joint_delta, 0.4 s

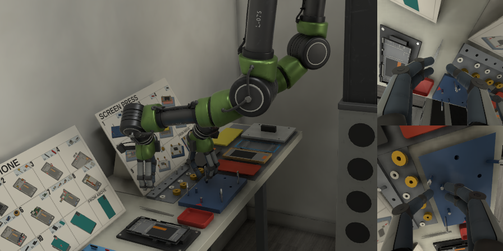R joints -48 0 72 -40 -58 -106, 383 25 846, -3 -3 -100, -99 17 2, 20, tips 0 -21 146, 12 16 147, -12 16 146. L joints 8 -1 81 41 -77 91, 465 207 893, 0 0 -100, 31 -95 0, 23, tips 0 21 146, 12 -20 147, -12 -20 147. Torso joints 843. Base. Camera -354 1346 1599, 47 -80 -36, -87 -48 -8

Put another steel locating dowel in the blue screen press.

R608563446528571405496t500504500i500500500m500500500 L500500499500500500501t500499500i500500500m500500500 B500500500
